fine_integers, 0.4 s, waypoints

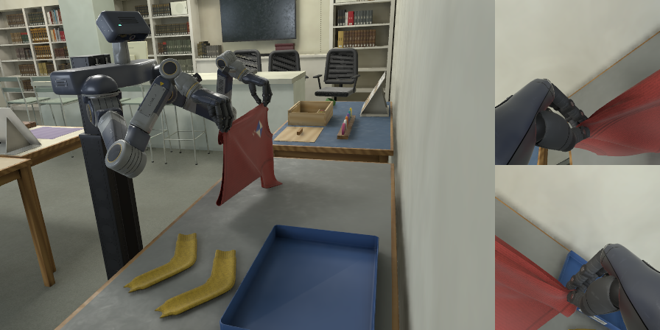R 532 -216 322, 25 0 -97, 97 -1 25, 0, tips 14 37 125, 22 50 126, 4 51 126, -12 47 122, -27 49 110. L 537 205 320, 24 0 -97, -97 1 -24, 1, tips 16 -35 125, 22 -52 126, 6 -51 126, -13 -48 122, -28 -49 109. Base. Camera 985 -1316 599, -31 89 -32, 95 31 -5
53216,-21643,32198,20999,20771,2571,0,1394,3710,12480,2232,5014,12563,394,5135,12613,-1240,4735,12199,-2717,4933,10956,53658,20528,31992,-20817,21002,-2563,88,1639,-3539,12523,2160,-5171,12605,596,-5083,12575,-1261,-4795,12243,-2765,-4884,10919,0,0,0

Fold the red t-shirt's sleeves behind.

52749,-21641,37177,20730,20499,3051,0,1929,7282,10650,1851,2994,11555,489,4010,12000,-1240,4727,12198,-2708,4929,10956,53205,20564,36846,-20575,20755,-3015,0,1950,-7283,10723,1909,-3045,11660,514,-4019,12009,-1240,-4693,12197,-2756,-4880,10920,8,5,-1
